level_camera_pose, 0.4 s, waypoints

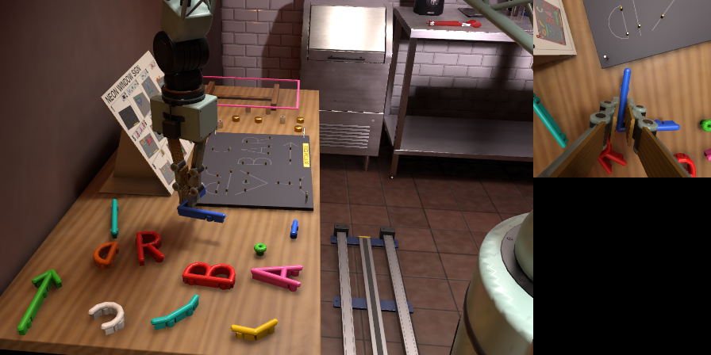R -167 613 1027, -1 100 1, 91 1 -42, 10. Base. Camera 694, 1 48 88, 100 -2 0
R458653507499600501591501458010 B500500500

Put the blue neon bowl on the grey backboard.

R466648514500600500600500508000
